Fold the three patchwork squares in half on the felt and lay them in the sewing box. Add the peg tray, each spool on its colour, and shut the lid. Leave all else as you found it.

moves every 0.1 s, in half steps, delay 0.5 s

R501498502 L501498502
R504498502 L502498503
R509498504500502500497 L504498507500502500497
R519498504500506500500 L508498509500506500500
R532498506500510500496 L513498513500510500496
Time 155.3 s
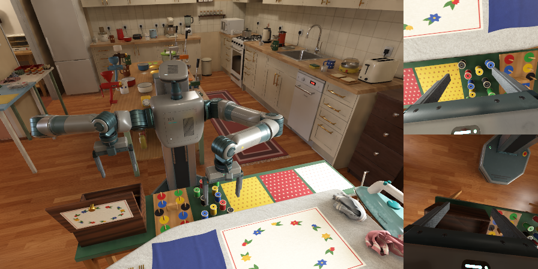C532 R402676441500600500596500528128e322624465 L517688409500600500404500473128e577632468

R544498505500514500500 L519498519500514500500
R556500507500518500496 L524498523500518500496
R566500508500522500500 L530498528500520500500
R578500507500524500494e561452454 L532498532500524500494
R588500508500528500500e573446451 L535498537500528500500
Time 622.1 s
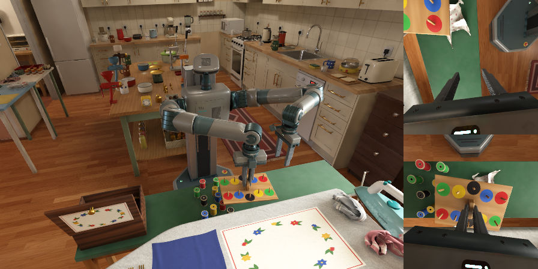C532 R549688429500600500599500512013e467618461 L599688470499600500471500596069e652624537

R532552487497496499500
R519540485496496498500
hold
R499506498
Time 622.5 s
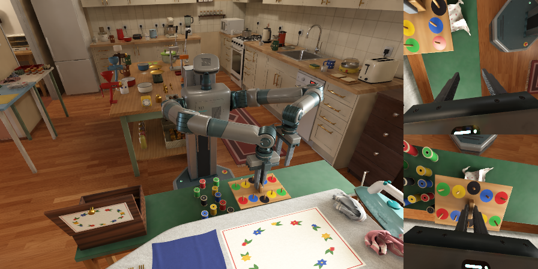C532 R562692428500600500597500525013e482622464 L599688470499600500471500596069e652624537

hold
hold
hold
R497504499
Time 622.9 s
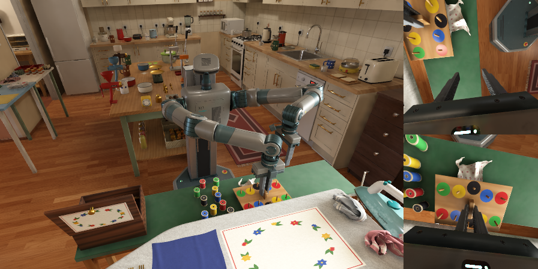C532 R567700426500600500596500527014e490629465 L599688470499600500471499596069e652624537

R496512498
R494522499
R494526499500498500500
R494524499
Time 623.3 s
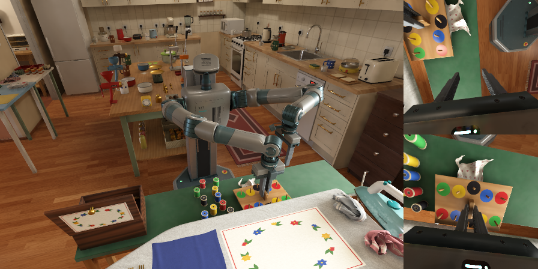C532 R567700426500600499596500527013e490630465 L599688470499600500471500596069e652624537

R496518500
R497512502
R497506502500500500504
R497502502
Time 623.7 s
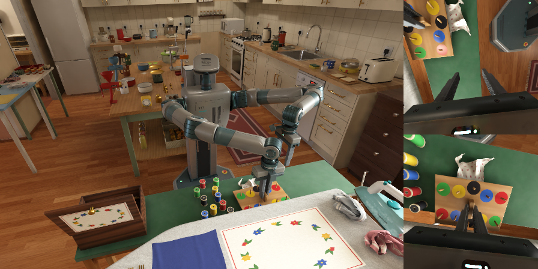C532 R567703425500600500596500527013e490631464 L599688470499600500471499596069e652624537

R498500501500500500510
R498500501500500500506
R498498501500500500511
R497492502
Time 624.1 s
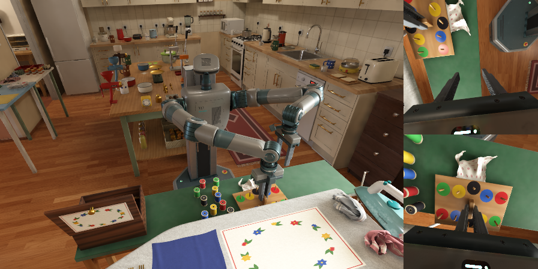C532 R566706425500600500596500527013e490633464 L599688470499600500471499596069e652624537

R497484502500500500508
R496468505499502498500
R496456505499504498500
R495444508500506500500
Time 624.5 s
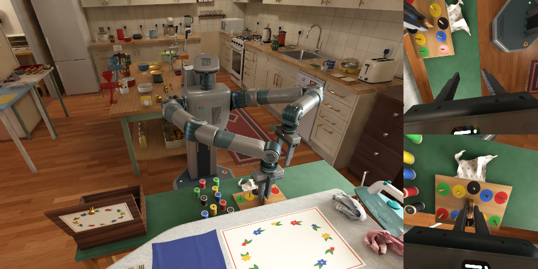C532 R567707425500600500596500527020e490634464 L599688470499600500471500596069e652624537

R495440508500508500500
R495444508500508500500
R495454508500508500500
R494472506
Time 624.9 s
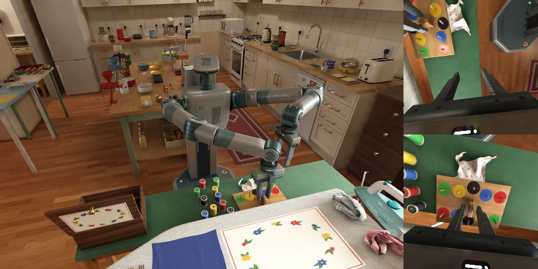C532 R566704425500600500596500527035e490633464 L599688470499600500471499596069e652624537

R496484505
hold
hold
hold
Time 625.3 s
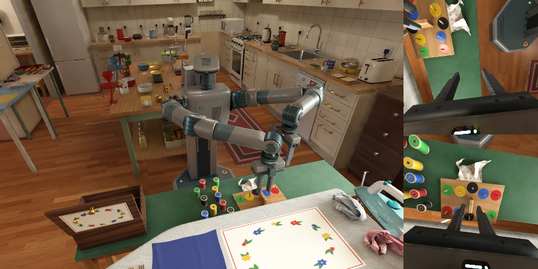C532 R566695426500600500597500523035e489628465 L599688470499600500471500596069e652624537

R495498503500502500500 L497498502
R493498504500506500500 L494498502500500500497
R488496508500512500500 L493498500
R484494512500518500503 L490500499500498500500
R480494517499524498500 L487500499
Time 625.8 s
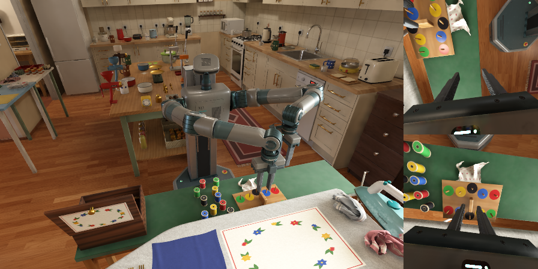C532 R566693426500600500598500521035e489626465 L599688470499600500471499596069e652624537

R477494519499528498500e472482494 L484502501500496500495
R473494524500534500500 L481502500
R469492527502538499500 L481502500500496500497
R469492529502542499500 L480502498500496500500
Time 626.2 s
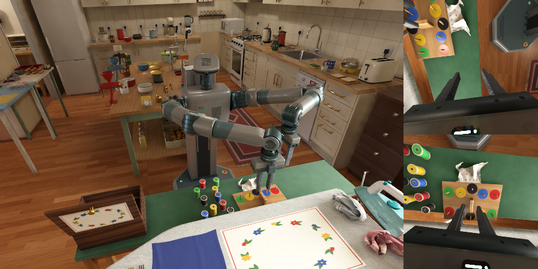C532 R565693427500600500598500517036e489626465 L599688470499600500471499596066e651624537

R467492530502544499503 L477504498500496500496
R465492531500544500500 L475504497500496500500
R464494532500546500500 L475504497500496500500
R463494531500546500500 L476504499500494500500
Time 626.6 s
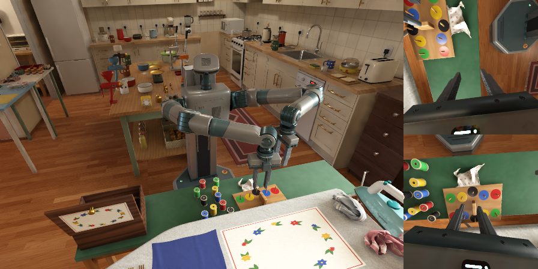C532 R562692430500600499600500501038e483622464 L596689470499600500469499595058e651624536

R463494531502546499503 L476504499499494498496
R464494530502544499500 L476504499499494498500
R467496530502542499500 L476506499500494500500
R467498530500542500500e472478504 L473506498500494500500
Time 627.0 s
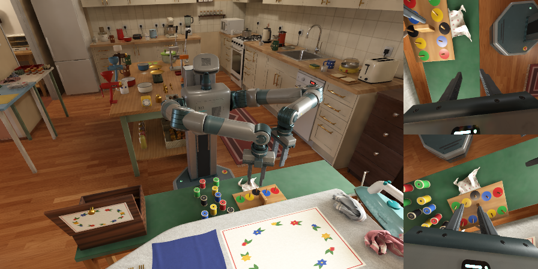C532 R557691434500600499597500476041e477618463 L593690469499600501467499594054e649624534

R465502531500542500500e472478504 L471508499500492500497
R461508532500544500500e469480503 L468510499500490500500
R459510533502546499504e466482503 L464512499500490500500
R458516534502550499500 L461514499500488500500
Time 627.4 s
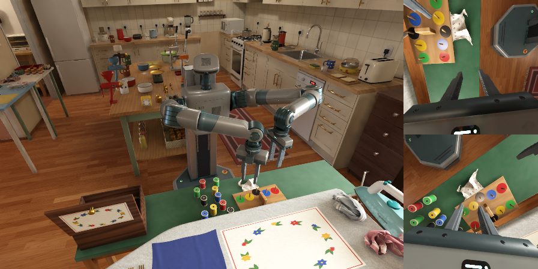C532 R551691439500600499588500452044e470614463 L590691469500600500464500593050e648624531

R458518534502550499500 L461514499500488500500e478496476
R459520533500548500500 L462514500500486500500
R459520533500546500500 L462514500500486500497
R464518530500542500500 L465512501500488500500
